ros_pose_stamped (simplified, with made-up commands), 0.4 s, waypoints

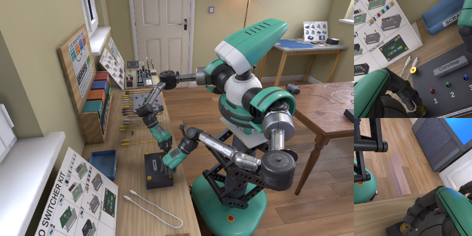R 455 -33 83, 0 1 -100, -55 84 0, 5, tips 15 37 124, 24 57 125, 6 57 125, -10 40 66, -21 39 60. L 485 129 84, 1 -1 -100, -100 0 -1, 5, tips 15 -37 125, 23 -56 126, 6 -57 125, -10 -40 66, -21 -39 59. Base. Camera 713 768 805, -31 -78 -54, -93 37 1
right_pose: {position: {x: 0.4550, y: -0.0333, z: 0.0834}, orientation: {x: -0.285, y: 0.959, z: 0.003, w: 0.001}}
right_gripper: {position: 0.0046}
right_thumb: {thumb_x: 0.0153, thumb_y: 0.0370, thumb_z: 0.1242}
right_index: {index_x: 0.0241, index_y: 0.0567, index_z: 0.1252}
right_middle: {middle_x: 0.0060, middle_y: 0.0566, middle_z: 0.1250}
right_ring: {ring_x: -0.0099, ring_y: 0.0398, ring_z: 0.0664}
right_little: {little_x: -0.0210, little_y: 0.0387, little_z: 0.0599}
left_pose: {position: {x: 0.4849, y: 0.1287, z: 0.0835}, orientation: {x: 0.708, y: -0.706, z: 0.006, w: 0.002}}
left_gripper: {position: 0.0047}
left_thumb: {thumb_x: 0.0149, thumb_y: -0.0369, thumb_z: 0.1248}
left_index: {index_x: 0.0233, index_y: -0.0564, index_z: 0.1258}
left_middle: {middle_x: 0.0062, middle_y: -0.0567, middle_z: 0.1253}
left_ring: {ring_x: -0.0096, ring_y: -0.0400, ring_z: 0.0658}
left_little: {little_x: -0.0210, little_y: -0.0393, little_z: 0.0594}
base: {forward: 0.0000, left: 0.0000, turn_left: 0.000}

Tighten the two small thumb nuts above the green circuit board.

right_pose: {position: {x: 0.4573, y: -0.0315, z: 0.0837}, orientation: {x: -0.587, y: 0.810, z: 0.002, w: 0.004}}
right_thumb: {thumb_x: 0.0154, thumb_y: 0.0370, thumb_z: 0.1242}
right_middle: {middle_x: 0.0060, middle_y: 0.0565, middle_z: 0.1248}
right_ring: {ring_x: -0.0100, ring_y: 0.0397, ring_z: 0.0665}
right_little: {little_x: -0.0207, little_y: 0.0388, little_z: 0.0600}
left_pose: {position: {x: 0.4855, y: 0.1267, z: 0.0843}, orientation: {x: 0.902, y: -0.433, z: 0.008, w: 0.000}}
left_gripper: {position: 0.0049}
left_thumb: {thumb_x: 0.0148, thumb_y: -0.0373, thumb_z: 0.1240}
left_index: {index_x: 0.0237, index_y: -0.0561, index_z: 0.1252}
left_middle: {middle_x: 0.0060, middle_y: -0.0572, middle_z: 0.1256}
left_ring: {ring_x: -0.0096, ring_y: -0.0400, ring_z: 0.0653}
left_little: {little_x: -0.0208, little_y: -0.0393, little_z: 0.0595}
base: {forward: 0.0000, left: 0.0001, turn_left: 0.000}
